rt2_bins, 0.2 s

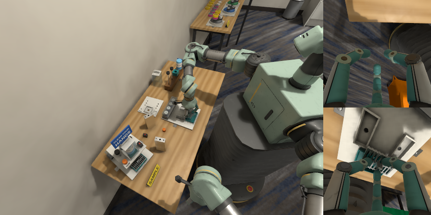R 352 -215 56, -9 -1 -100, -55 -83 6, 26, tips 0 -21 147, 18 11 146, -18 10 147. L 420 273 140, 0 0 -100, 0 -100 0, 34, tips 0 25 147, 22 -12 147, -22 -13 147. Base. Camera 527 361 884, 0 -61 -79, -99 9 -7

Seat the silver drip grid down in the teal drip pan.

0 128 128 128 128 128 128 216 128 132 129 126 126 129 131 127 128 128 128 128 128 128 128 194 128 128 128 128 128 128 128 128 128 128 128 128
